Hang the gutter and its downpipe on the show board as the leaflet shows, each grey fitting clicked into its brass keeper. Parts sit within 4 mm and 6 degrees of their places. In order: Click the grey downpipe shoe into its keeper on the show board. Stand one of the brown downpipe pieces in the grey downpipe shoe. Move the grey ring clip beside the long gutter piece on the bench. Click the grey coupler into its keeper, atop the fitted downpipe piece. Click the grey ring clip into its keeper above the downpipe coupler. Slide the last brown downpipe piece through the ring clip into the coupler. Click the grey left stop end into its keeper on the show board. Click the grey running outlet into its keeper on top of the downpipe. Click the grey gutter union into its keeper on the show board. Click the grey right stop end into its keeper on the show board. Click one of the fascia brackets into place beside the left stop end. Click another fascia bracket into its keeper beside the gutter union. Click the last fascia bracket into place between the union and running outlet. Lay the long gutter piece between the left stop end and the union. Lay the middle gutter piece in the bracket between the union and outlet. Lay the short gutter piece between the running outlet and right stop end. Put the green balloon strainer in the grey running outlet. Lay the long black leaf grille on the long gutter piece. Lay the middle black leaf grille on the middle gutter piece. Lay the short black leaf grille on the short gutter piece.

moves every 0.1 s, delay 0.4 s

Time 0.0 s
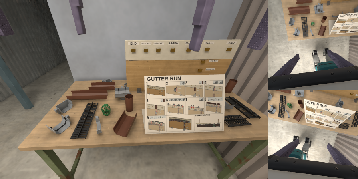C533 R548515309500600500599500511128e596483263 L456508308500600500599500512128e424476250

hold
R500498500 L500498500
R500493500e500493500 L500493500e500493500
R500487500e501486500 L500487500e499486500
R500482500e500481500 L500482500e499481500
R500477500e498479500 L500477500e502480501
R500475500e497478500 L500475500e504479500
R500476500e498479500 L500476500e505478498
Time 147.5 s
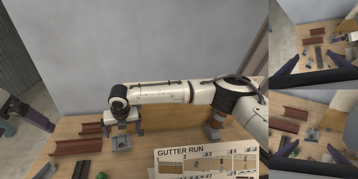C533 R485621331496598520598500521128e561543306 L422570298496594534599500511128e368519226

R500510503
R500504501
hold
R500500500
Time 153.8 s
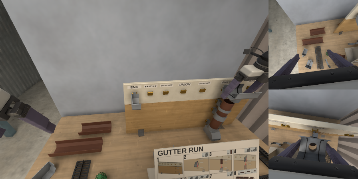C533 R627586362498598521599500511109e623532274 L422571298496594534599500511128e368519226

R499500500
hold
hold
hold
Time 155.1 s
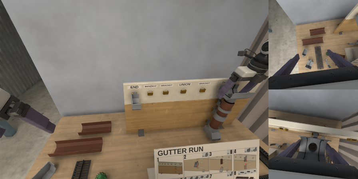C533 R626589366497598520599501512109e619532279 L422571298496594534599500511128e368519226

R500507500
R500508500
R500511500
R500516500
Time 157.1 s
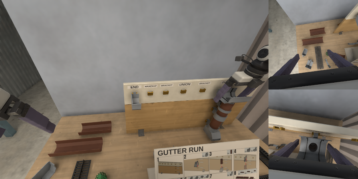C533 R626594366497598520599500512128e620535278 L422571298496594534599500511128e368519226

R500473494500500500464e502487495
R500460490500501500500
R498453486500503500500
R490456480499509500500
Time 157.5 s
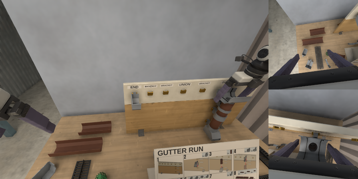C533 R626594366497598520599500512128e620535278 L422571298496594534599500511128e368519226

R480464473498515501500
R469476467497522501500
R462488462497528501500
R459498460497531501500e510500483
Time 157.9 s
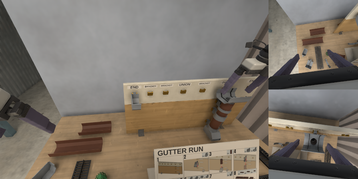C533 R625576361498598521600500508113e621529275 L422571298496594534599500511128e368519226

R459505460498532501500e507501488
R459513461498531500500e505502491
R460519463499530500500
R462525465499528500500
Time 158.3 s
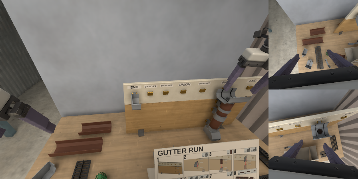C533 R612567346505598518596501472092e626527267 L422571298496594534599500511128e368519226

R465529467500525500500
R470528471500522500500
R474526475500519500500
R479521481500515500500
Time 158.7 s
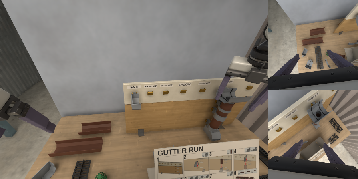C533 R594572329513598514573500432092e629528263 L422571298496594534599500511128e368519226

R484516485500511500500
R489511490500507501500
R493507494500504501500
R497503497
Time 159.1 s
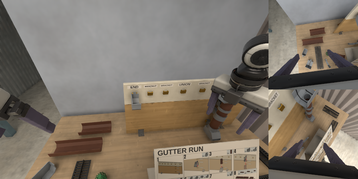C533 R582584317518598510548500412092e628529264 L422571298496594534599500511128e368519226

R499501499499501500500
R500500500
R500500500500500500500
hold
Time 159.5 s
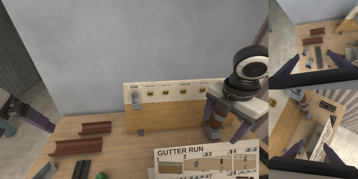C533 R578588313519598509539501408092e627530266 L422571298496594534599500511128e368519226

hold
B495500500
B486500500
R501499499 B475500500
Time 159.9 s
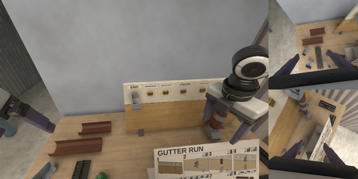C533 R578588313519598508539500408092e627530266 L422571298496594534599500511128e368519226

B466500500
B457500500
B450500499
B444500499
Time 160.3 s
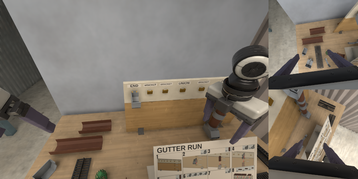C533 R578588313519598508539500408092e627530267 L422571298496594534599500511128e368518227

B439500500
B436500500
B434500500
B433500499
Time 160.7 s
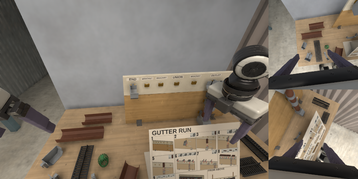C533 R578588313519598508539500408092e627530269 L422571298496594534599500511128e368518229

B434500499
B437500500
B441500500
B447500500
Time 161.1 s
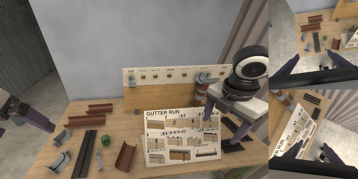C533 R578588313519598508539500408092e627530270 L422571298496594534599500511128e368519230

B454500499
B461500499
B470500500
B479500500
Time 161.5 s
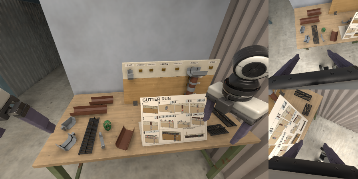C533 R578588314519598508539500408092e627530269 L422571298496594534599500511128e368519229

B489500500
B499500503
B507500511
B514500522
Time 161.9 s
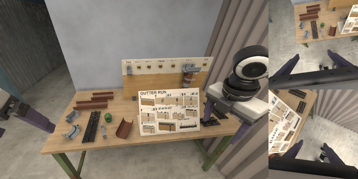C533 R578588314519598509539500408092e627530267 L422570298496594534599500511128e368519227

R499500501 B521501533
L499500500 B527501543
B533502552
R499500501 L499501500 B538502561
